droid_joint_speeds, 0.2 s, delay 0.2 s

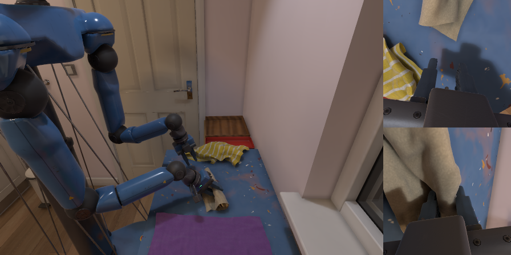R joints -30 -1 96 -13 -49 -72, 536 9 847, 70 22 -68, 65 20 73, 27. L joints -14 -9 124 -5 -99 -52, 419 155 896, 29 3 -96, -86 -44 -27, 31. Torso joints 708. Base. Camera 494 -612 1504, -7 87 -48, 100 6 -5

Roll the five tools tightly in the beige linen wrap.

[-0.04, -0.13, -0.11, -0.46, 0.59, 0.46, 0.74, 0.23, 0.08, -0.12, 0.36, -0.09, 0.36, 0.61, 0.000, 0.000, 0.000, 0.00]
